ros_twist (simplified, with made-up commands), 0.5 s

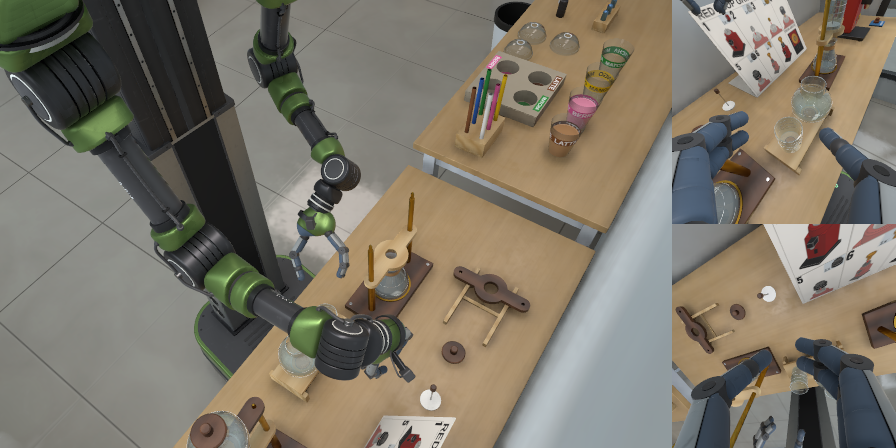R 592 -62 290, -2 16 -99, -15 -98 -15, 26, tips 0 -22 145, 12 21 147, -12 21 147. L 326 9 219, 62 -54 -56, -73 -65 -18, 78, tips 0 48 145, 12 -47 147, -12 -47 146. Base. Camera 854 -381 1286, -45 39 -80, 71 70 -6

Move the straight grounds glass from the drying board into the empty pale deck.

right_twist: {linear: {x: 0.000, y: 0.000, z: 0.000}, angular: {x: 0.00, y: 0.00, z: 0.00}}
right_gripper: {position: 0.026}
right_thumb: {thumb_x: 0.000, thumb_y: 0.000, thumb_z: 0.000}
right_index: {index_x: 0.000, index_y: 0.000, index_z: 0.000}
right_middle: {middle_x: 0.000, middle_y: 0.000, middle_z: 0.000}
left_twist: {linear: {x: 0.004, y: -0.008, z: -0.005}, angular: {x: -0.19, y: 0.21, z: 0.28}}
left_gripper: {position: 0.078}
left_thumb: {thumb_x: 0.000, thumb_y: 0.000, thumb_z: 0.000}
left_index: {index_x: 0.000, index_y: 0.000, index_z: 0.000}
left_middle: {middle_x: 0.000, middle_y: 0.000, middle_z: 0.000}
cmd_vel: {linear: {x: 0.000, y: 0.000}, angular: {z: 0.000}}
